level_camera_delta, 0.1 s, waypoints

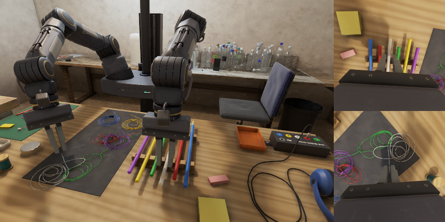R -305 335 428, 22 94 -26, -77 0 -64, 9. L 2 320 364, -3 99 -17, -98 0 19, 18. Camera 368, 1 44 90, 100 -2 0

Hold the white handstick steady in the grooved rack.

R501517500500500500501 L500523500500500500500
